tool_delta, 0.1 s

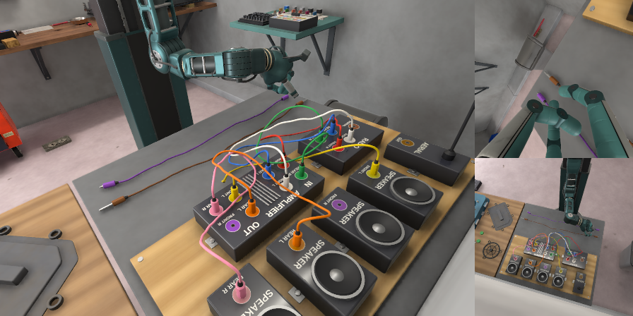R 137 358 788, 49 78 39, -55 63 -55, 27, tips 0 29 106, 16 9 152, -16 9 152. Base. Camera 436, -5 61 79, 100 8 0

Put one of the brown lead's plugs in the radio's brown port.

R498504512501497504499t500500500i500500500m500500500 B500500500
